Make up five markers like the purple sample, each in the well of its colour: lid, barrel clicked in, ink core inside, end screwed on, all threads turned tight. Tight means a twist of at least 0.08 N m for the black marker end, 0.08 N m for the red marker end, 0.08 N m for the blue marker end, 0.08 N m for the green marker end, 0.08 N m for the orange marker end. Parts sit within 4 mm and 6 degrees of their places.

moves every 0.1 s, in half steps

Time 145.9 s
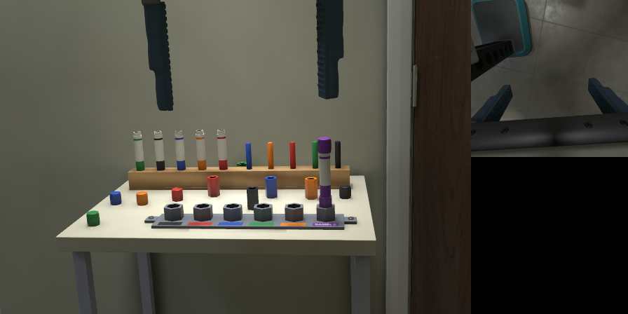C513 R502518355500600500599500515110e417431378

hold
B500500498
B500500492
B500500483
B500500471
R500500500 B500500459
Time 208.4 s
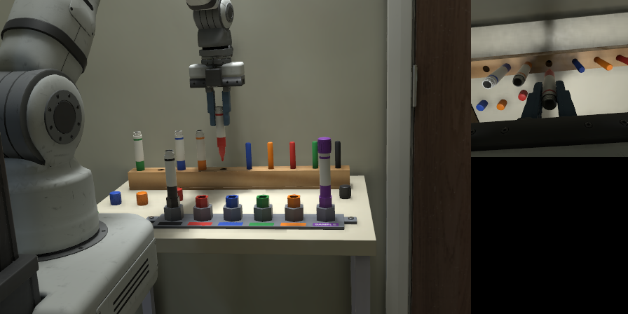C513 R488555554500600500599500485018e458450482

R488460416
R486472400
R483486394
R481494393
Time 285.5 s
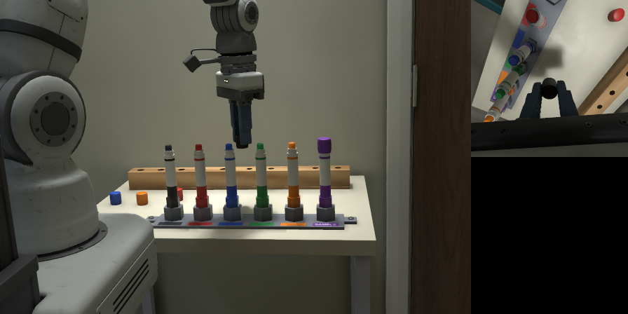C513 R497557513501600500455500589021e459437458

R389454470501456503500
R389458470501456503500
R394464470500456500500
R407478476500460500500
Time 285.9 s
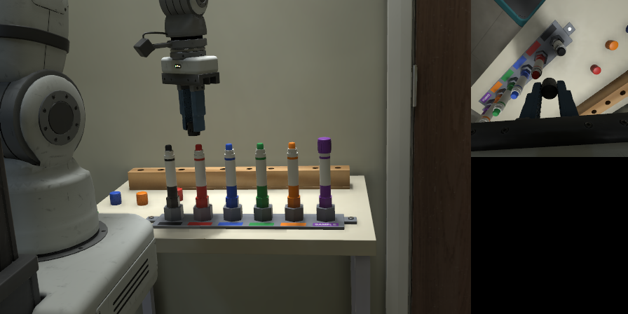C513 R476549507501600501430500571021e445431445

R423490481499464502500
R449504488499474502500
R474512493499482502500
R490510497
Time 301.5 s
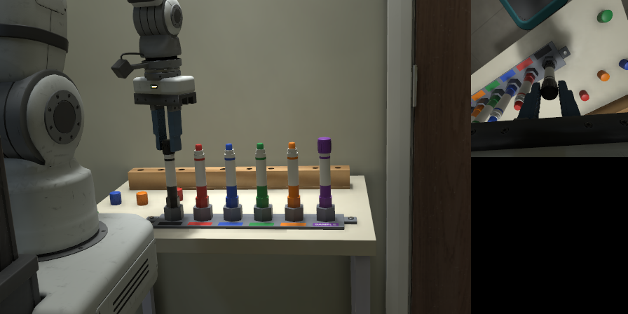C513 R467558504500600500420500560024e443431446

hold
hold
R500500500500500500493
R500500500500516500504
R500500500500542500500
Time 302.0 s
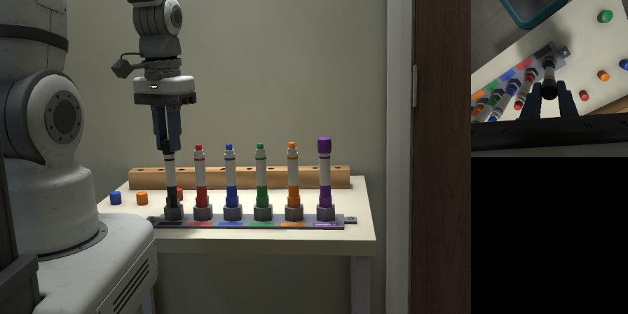C513 R467558504500600500422500562021e443431446

R500500500500574500500
R500500500500602500500
R500500500500622500500
R500500500500628500500
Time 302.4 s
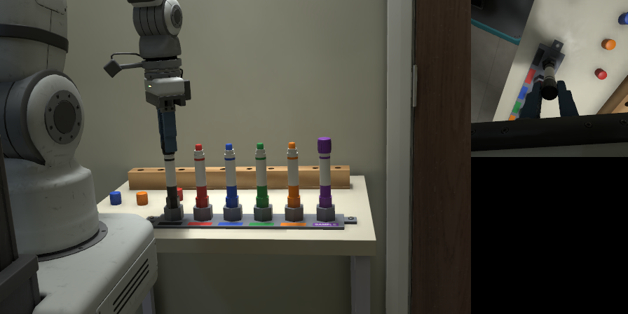C513 R467558504501600500475500597021e443431447

R500500500500630500500
R500500500500630500500
R500500500500630500500
R500500500500630500500
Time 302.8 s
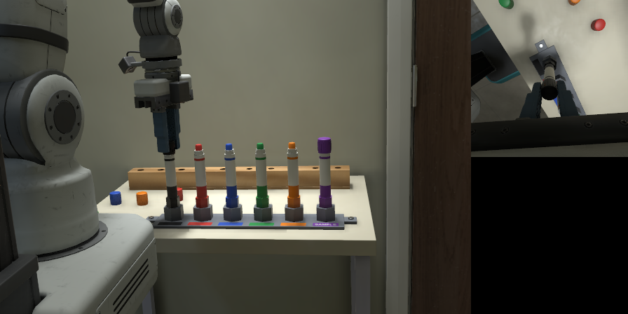C513 R467558504500600500560500580021e443431447

R500500500501630498500
R498500499501630498500
R498500499501630498500
R500500500500630500500
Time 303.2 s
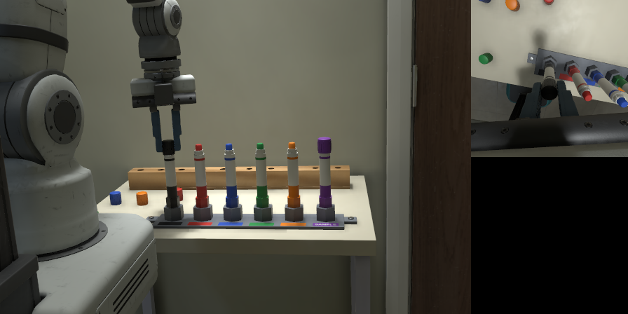C513 R466558504501600500600499504021e443431447

R500500500500630500500
R500500500500630500500
R500500500501630498500
R500500500501630498500
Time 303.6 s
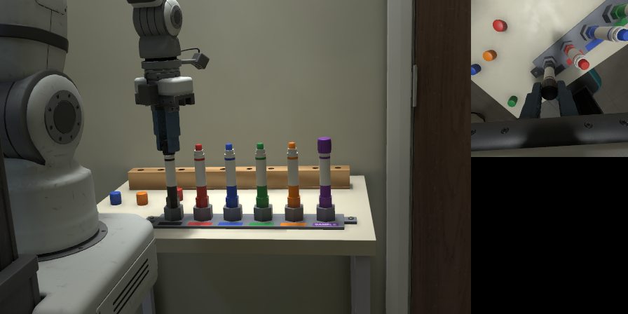C513 R466558504500600500565500424021e443431447

R500500500500628500500
R500500500500628500500
R502500501500630500500
R500500500500630500500
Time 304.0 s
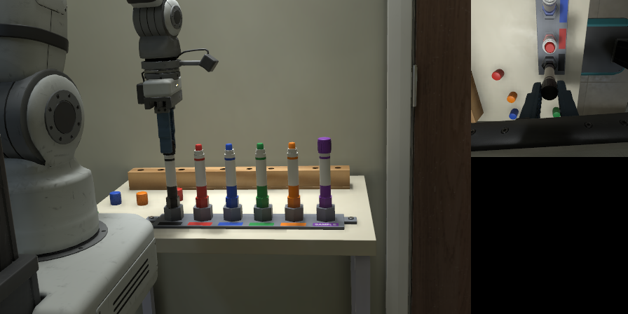C513 R466558504500600500482500402021e443431447

R500500500500630500500
R500500500500630500500
R500500500500630500500
R500500500500630500500
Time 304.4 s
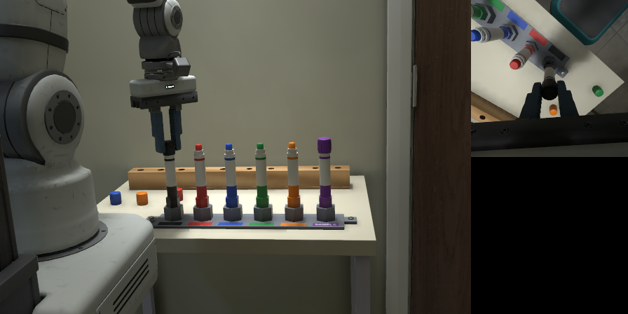C513 R466558504500600500412500453021e443431447

R500500500500616500500
R500500500500590500500
R500500500500556500500
hold
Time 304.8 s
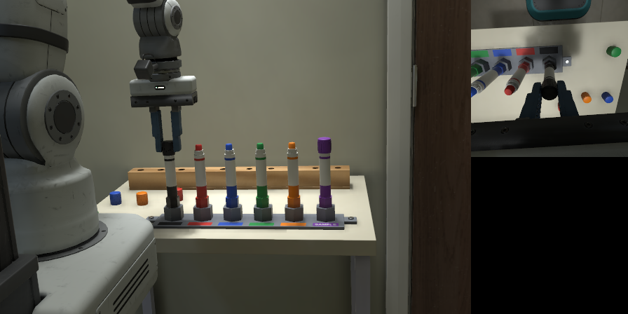C513 R466558504500600501401500515021e443431447

R500500500500506500500
hold
hold
R500500500500500500511
hold
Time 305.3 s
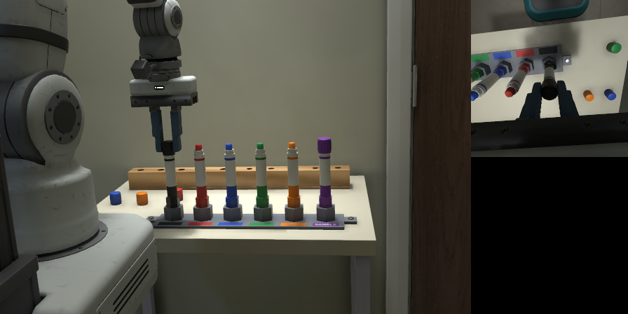C513 R466558504500600501402500518021e443431447

hold
hold
R500498500500496500500
R500498500500474500500
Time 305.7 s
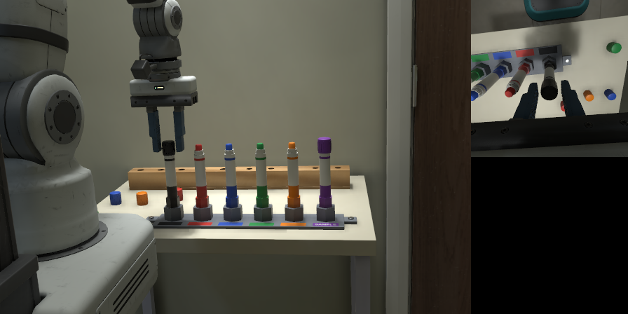C513 R466558504500600500401500517032e443431447

R500500500500446500500
R500500500500414500500
R500500500500392500500
R498500499500380500500
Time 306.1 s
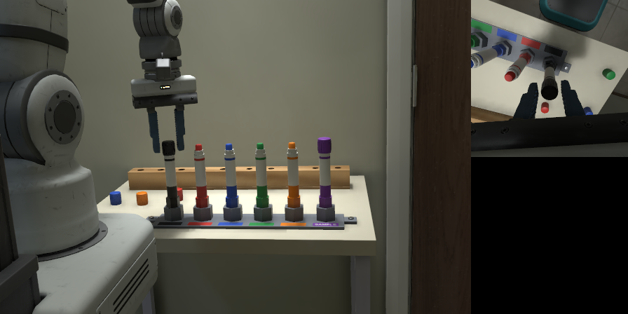C513 R466558504500600500406500465032e443431447

R498500499500378500500
R500500500500376500500
R500498500500376500500
R501500498500376500500
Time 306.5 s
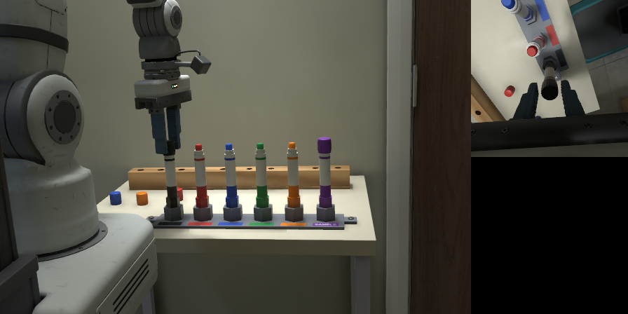C513 R466558504500600501465501406032e443431447

R501500498500378500500
R500500500500378500500
R500500500498376499500
R500500500498376499500
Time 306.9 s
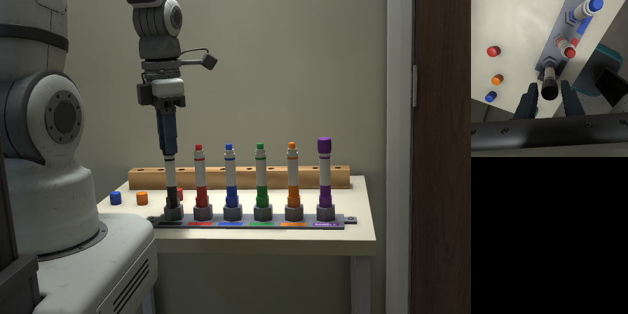C513 R466558504500600500547500412032e443431447

R500500500500376500500
R500500500500378500500
R501500498500378500500
R501498498500376500500
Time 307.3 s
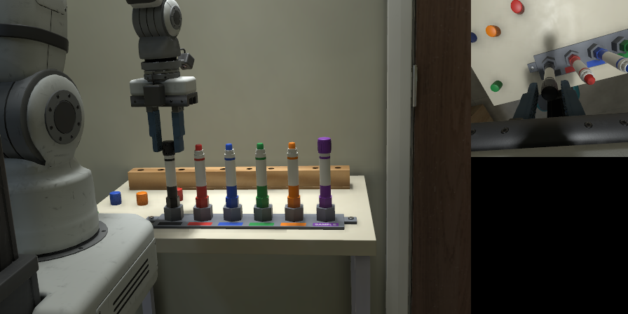C513 R466558504501600500594500467032e443431447

R500498500500380500500
R500500500500402500500
R500500500498430499481
R502500501500464500500
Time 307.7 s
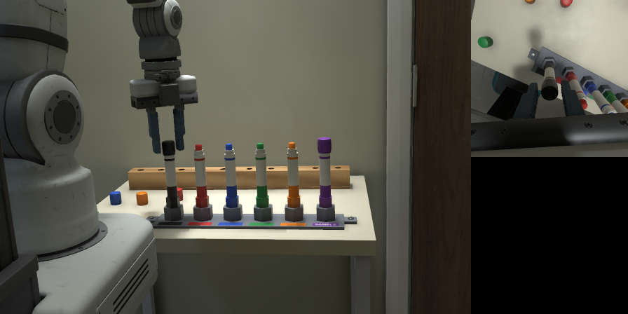C513 R466558504501600500590499544032e443431447

R500500500500486500500
hold
hold
hold
R500500500500504500500
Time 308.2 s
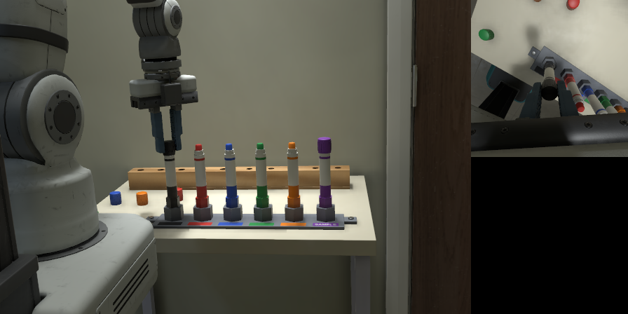C513 R466558504501600501587499549021e443431447

R500504500500526500500
R500510500500554500500
R500514500500586500500
R500518500499610502500
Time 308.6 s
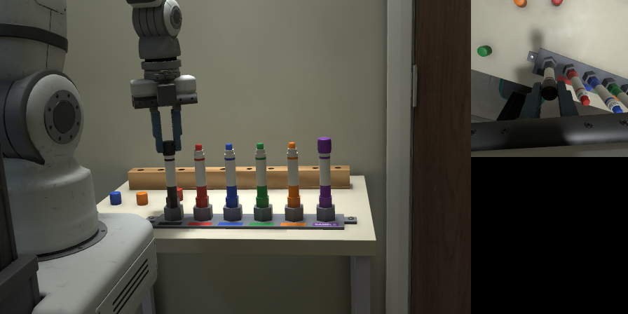C513 R466558504501600501598499519021e443431447

R500520500499622502500
R500518500500624500500
R498516499500624500500
R498514499500624500500
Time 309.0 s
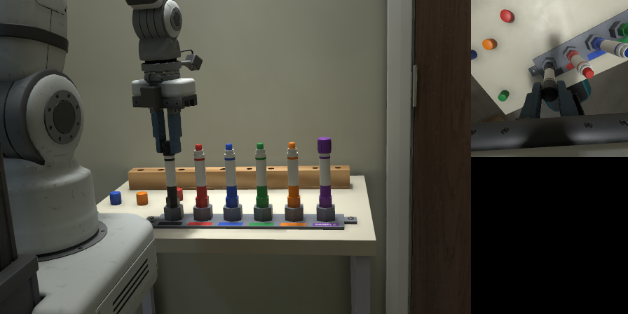C513 R466559504501600501580500439021e443431447

R500514500499626502500
R500514500499626502500
R500512500499626502500
R500512500500626500500
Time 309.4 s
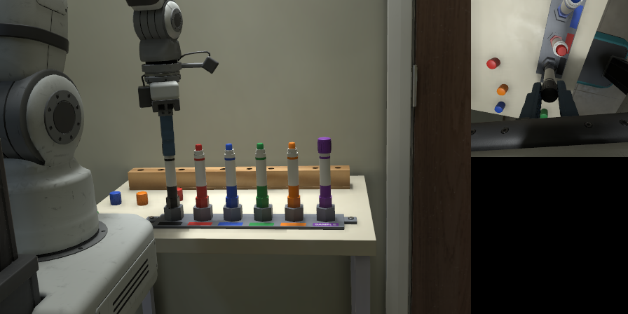C513 R466560504500600500507500400021e444431448

R500512500500626500490
R499512502500626500500
R499512502500626500500
R499512502500626500500
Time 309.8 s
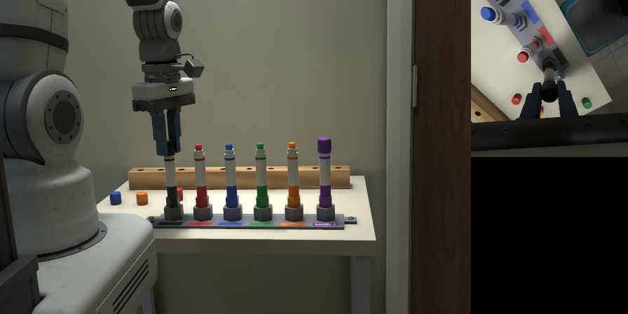C513 R466560504501600500429500429021e444431448

R500512500500626500500
R500512500500620500500
R502512501500600500500
R501512503500572500500
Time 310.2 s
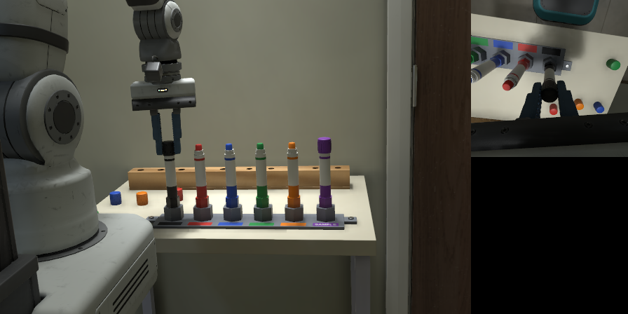C513 R466560504500600500400500493021e444431448

R499512502500540500500
R500512500
hold
hold
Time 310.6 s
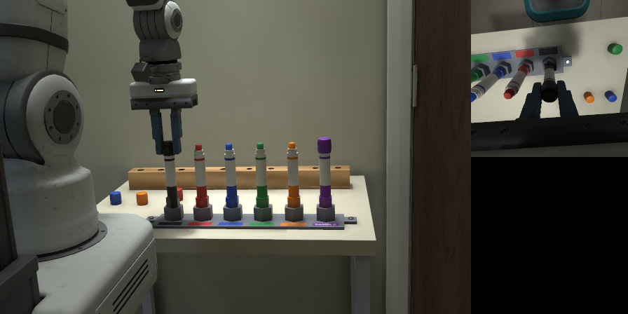C513 R466560504500600500401500517021e444431448

R502506501
R500502500500502500511
hold
hold
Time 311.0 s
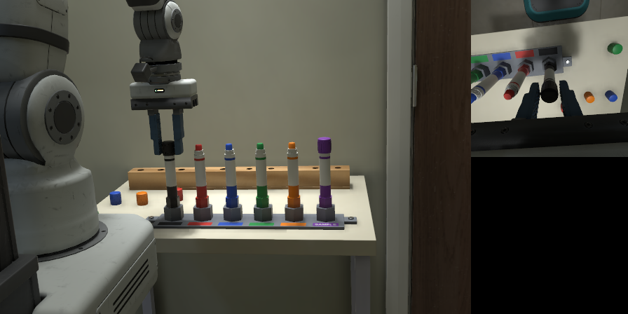C513 R466560504500600500402500518032e444431448

hold
R501496503500496500500
R502484501500472500500
R499468502500442500500
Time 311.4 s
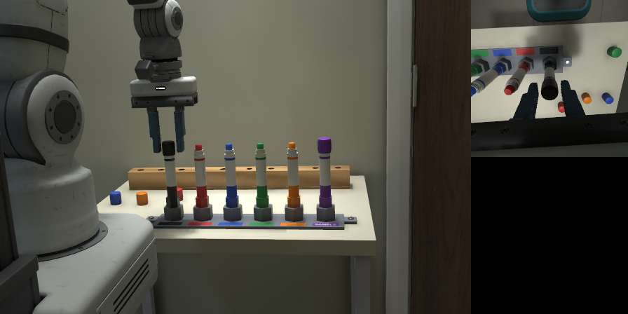C513 R467558504500600500400500506032e443431447

R499452506502410501500
R498448515500390500505
R498468541500380500500
R496496568500378500500
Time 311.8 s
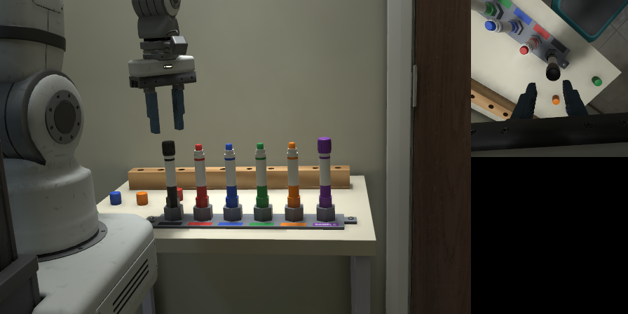C513 R466550509501600501423501436037e441430443

R494526587499378502500
R494546590500378500500
R495564586500376500500
R497572578500376500500
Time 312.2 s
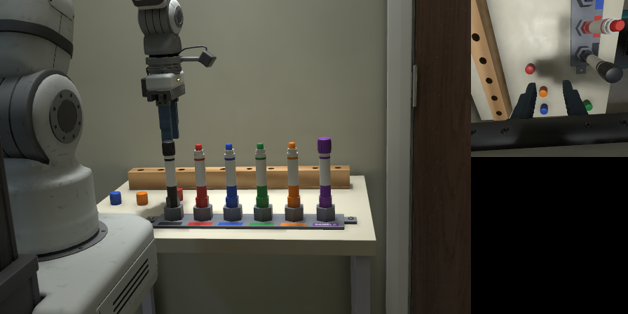C513 R465559527500600500498500400037e445436461

R497580566500378500500
R497580552502380501500
R498572534502386501500
R499560521502398501500
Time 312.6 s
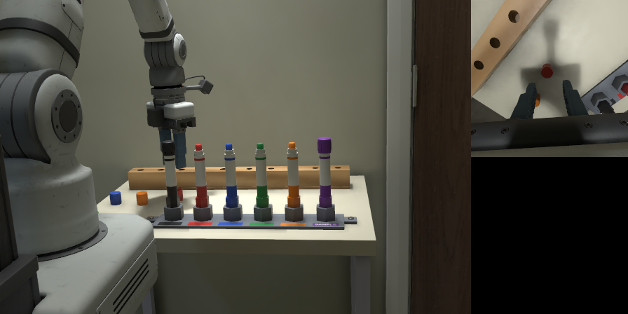C513 R464575537500600500571500429037e449445478

R499542509500424500500
R501526503500450500500
R500512500500476500500
R500504500
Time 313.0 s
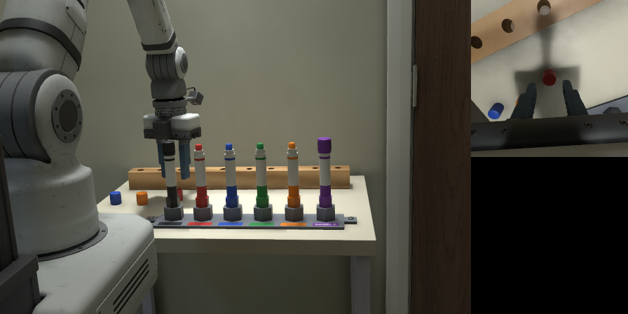C513 R464580538500600500589500454037e450448483

hold
hold
R500508500
R500520500
R500534500
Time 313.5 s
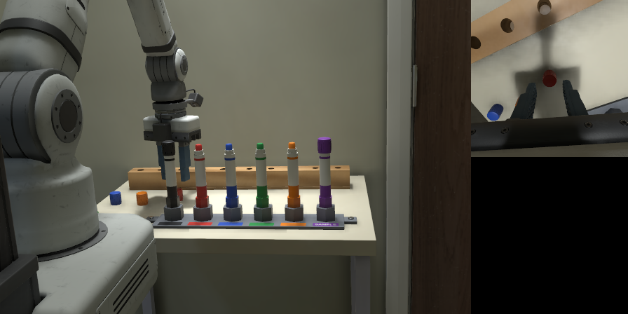C513 R464581538500600500589500454037e450449484

R500542500
R501538498
R500528500
R500516500
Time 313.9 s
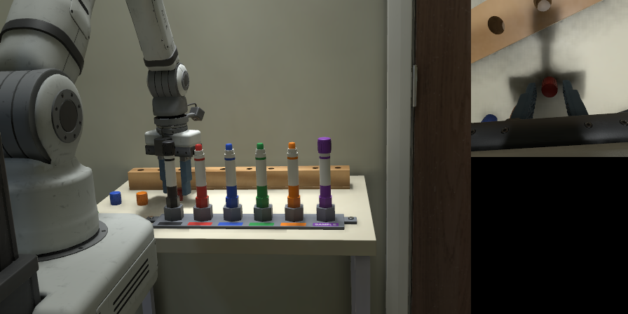C513 R464589538500600500589500454037e451453489

R500508500503498499479
R500502500
R499500497500500500500
hold
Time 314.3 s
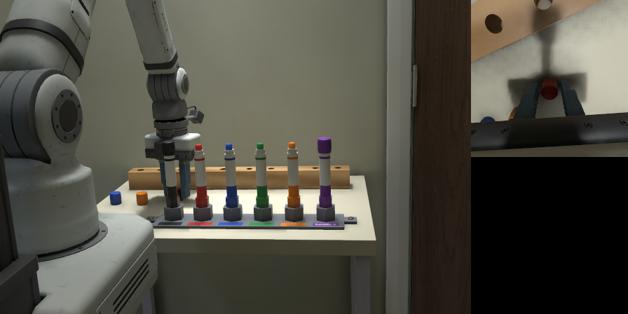C513 R464590538500600501589500454027e452454489

R500500500
hold
R500496500500496500500
R500484500500472500493
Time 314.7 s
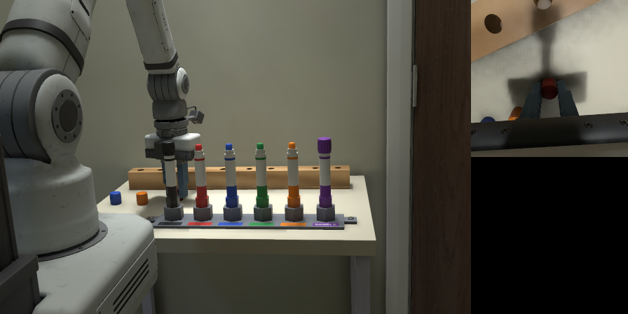C513 R464590538500600500589500455021e451454489

R502468497500442500504
R506444487500410500500
R511426474500390500500
R518416459500380500500
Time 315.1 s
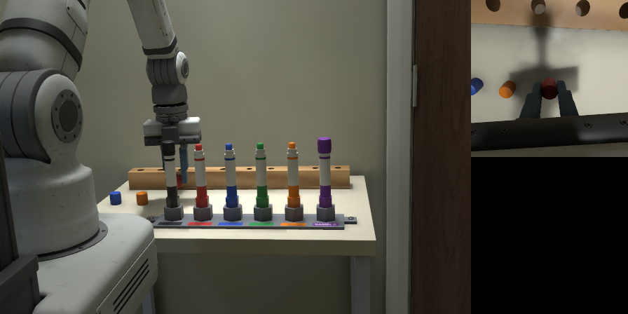C513 R465580535500600500600499508021e450447482

R524416449500378500500
R526420441498378499500
R530424436498378499500
R531428430498376499500
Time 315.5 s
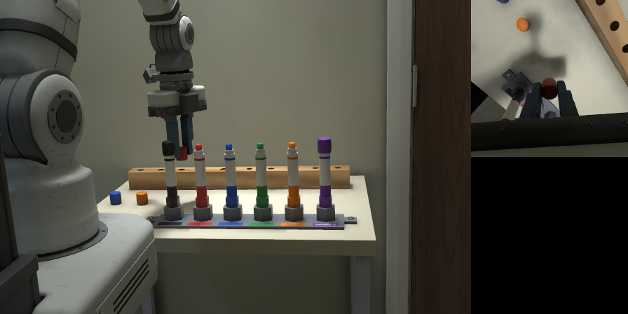C513 R471564524501600501560499580021e449438464

R532434428499376502500
R533442426499378502500
R531452430500380500500
R528466439498386499500
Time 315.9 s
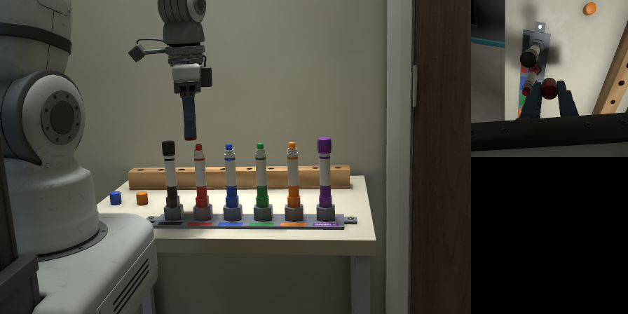C513 R477552510500600501481499598021e446432448

R521480450498398499500
R515496467498424499500
R509506482500448500500
R503508495500474500500
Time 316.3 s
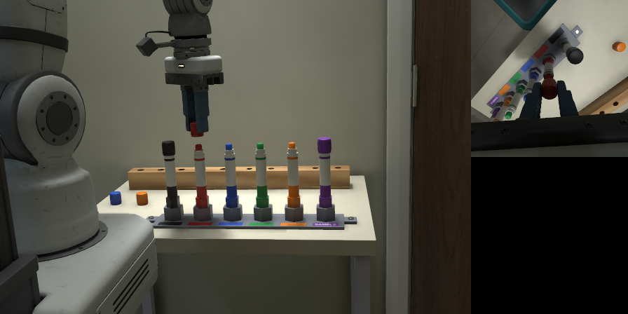C513 R480550502500600500432500573021e445430442

R500504500500490500500
hold
hold
hold
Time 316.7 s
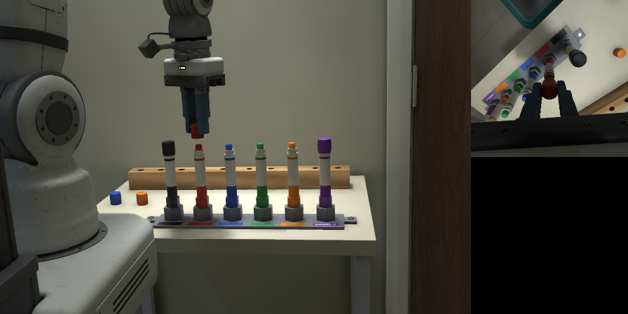C513 R480550502500600500428500570021e445430443

R500508500
R500516500
R501520498498500499500
R500520500
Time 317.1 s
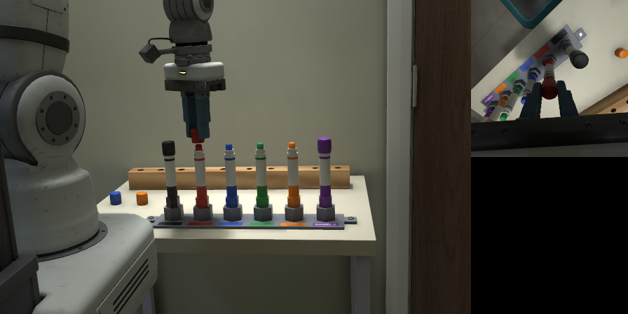C513 R480553502500600500428500570021e446431444

R500518500
R500516500
R500514500
R500510500500504500500
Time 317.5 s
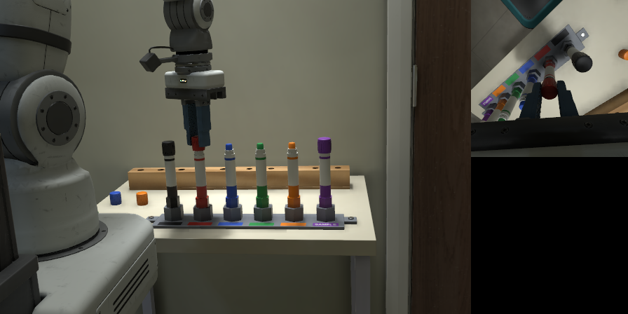C513 R480556502501600499428501570021e447432447

R500506500500528500500
R501504498500556500500
R500504500500590500500
R500504500500616500500
